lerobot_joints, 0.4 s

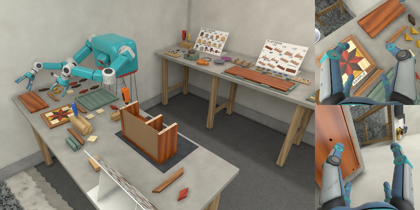R joints 49 15 14 56 22 -53 42, 745 -331 112, 80 15 -58, 43 -82 38, 126, tips 0 -72 123, 72 0 123, 0 72 123, -72 0 123. L joints 67 46 -53 91 -104 65 -28, 578 121 187, 36 -45 -82, 2 -87 49, 106, tips 0 60 123, 60 0 123, 0 -59 124, -60 0 124. Torso joints 469. Base. Camera 993 1759 967, -55 -65 -52, -76 65 -2
{"right_j1.pos": 48.8, "right_j2.pos": 14.8, "right_j3.pos": 14.1, "right_j4.pos": 56.3, "right_j5.pos": 22.1, "right_j6.pos": -52.7, "right_j7.pos": 42.0, "right_grip.pos": 100, "right_thumb_x.pos": 0.0, "right_thumb_y.pos": -72.3, "right_thumb_z.pos": 123.0, "right_index_x.pos": 71.9, "right_index_y.pos": 0.0, "right_index_z.pos": 123.2, "right_middle_x.pos": 0.0, "right_middle_y.pos": 71.8, "right_middle_z.pos": 123.3, "right_ring_x.pos": -71.6, "right_ring_y.pos": 0.0, "right_ring_z.pos": 123.3, "left_j1.pos": 66.6, "left_j2.pos": 45.7, "left_j3.pos": -52.5, "left_j4.pos": 91.4, "left_j5.pos": -104.1, "left_j6.pos": 65.2, "left_j7.pos": -28.3, "left_grip.pos": 84, "left_thumb_x.pos": 0.0, "left_thumb_y.pos": 59.7, "left_thumb_z.pos": 123.4, "left_index_x.pos": 59.7, "left_index_y.pos": 0.0, "left_index_z.pos": 123.2, "left_middle_x.pos": 0.0, "left_middle_y.pos": -59.5, "left_middle_z.pos": 123.7, "left_ring_x.pos": -59.6, "left_ring_y.pos": 0.0, "left_ring_z.pos": 123.5, "t1.pos": 469.5, "forward.pos": 0.0, "left.pos": 0.0, "turn_left.pos": 0.0}

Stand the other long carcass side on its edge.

{"right_j1.pos": 48.8, "right_j2.pos": 14.8, "right_j3.pos": 14.1, "right_j4.pos": 56.3, "right_j5.pos": 22.1, "right_j6.pos": -52.7, "right_j7.pos": 42.0, "right_grip.pos": 100, "right_thumb_x.pos": 0.0, "right_thumb_y.pos": -72.2, "right_thumb_z.pos": 123.0, "right_index_x.pos": 71.8, "right_index_y.pos": 0.0, "right_index_z.pos": 123.3, "right_middle_x.pos": 0.0, "right_middle_y.pos": 71.7, "right_middle_z.pos": 123.4, "right_ring_x.pos": -71.6, "right_ring_y.pos": 0.0, "right_ring_z.pos": 123.5, "left_j1.pos": 64.5, "left_j2.pos": 31.1, "left_j3.pos": -52.9, "left_j4.pos": 77.0, "left_j5.pos": -128.2, "left_j6.pos": 54.3, "left_j7.pos": 7.4, "left_grip.pos": 84, "left_thumb_x.pos": 0.0, "left_thumb_y.pos": 60.2, "left_thumb_z.pos": 123.2, "left_index_x.pos": 59.2, "left_index_y.pos": 0.0, "left_index_z.pos": 123.0, "left_middle_x.pos": 0.0, "left_middle_y.pos": -59.8, "left_middle_z.pos": 123.6, "left_ring_x.pos": -59.9, "left_ring_y.pos": 0.0, "left_ring_z.pos": 123.5, "t1.pos": 469.5, "forward.pos": 0.0, "left.pos": 0.0, "turn_left.pos": 0.0}
